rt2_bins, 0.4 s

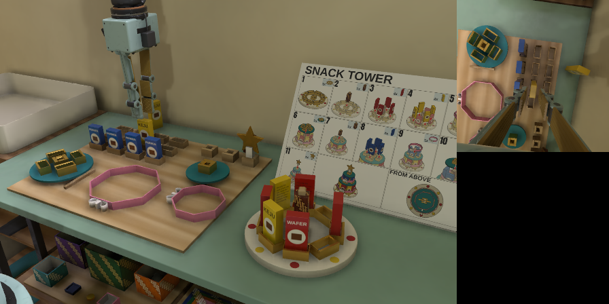R 704 178 136, 0 -1 -100, 100 -1 0, 34. Camera -140 -580 551, 77 45 -45, 49 -87 -4

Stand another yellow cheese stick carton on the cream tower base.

0 129 127 116 129 128 130 206
